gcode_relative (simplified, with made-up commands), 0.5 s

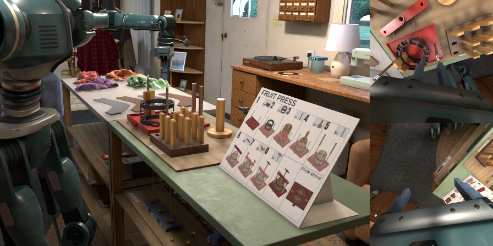R 381 -250 520, 0 0 -100, 0 100 0, 110. L 332 444 247, -1 0 -100, 12 -99 0, 30. Base. Camera 797 -1127 519, -23 93 -28, 97 24 1

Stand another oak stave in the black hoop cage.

T2 G91 G1 X75.4 Y-60.0 Z-42.4 A-0.1 B0.0 C-37.8 S30.0
